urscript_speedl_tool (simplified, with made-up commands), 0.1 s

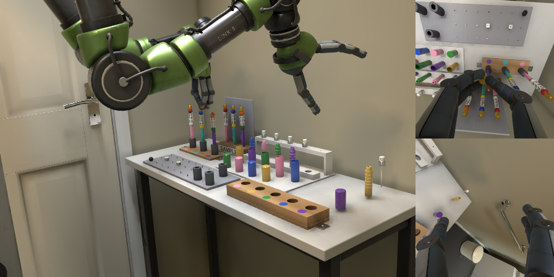R 267 116 927, 78 58 26, 61 -79 -5, 126, tips 0 -75 146, 12 74 147, -12 74 147. L -32 224 1403, 3 100 -3, -55 4 83, 2, tips 0 10 145, 12 -8 147, -12 -11 147. Base. Camera 416, -2 24 97, 100 7 0

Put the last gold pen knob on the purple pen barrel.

right: speedl(in_tool([0.000, 0.000, 0.005, 0.00, 0.00, 0.00]), a=5)
right: rq_move(0)
right: set_thumb([0.000, 0.000, 0.000])
right: set_index([0.000, 0.000, 0.000])
right: set_middle([0.000, 0.000, 0.000])
left: speedl(in_tool([-0.085, 0.004, 0.004, 0.03, 0.02, -0.32]), a=5)
left: rq_move(255)
left: set_thumb([0.000, 0.000, 0.000])
left: set_index([0.000, 0.000, 0.000])
left: set_middle([0.000, 0.000, 0.000])
set_base([0.000, 0.000, 0.00])
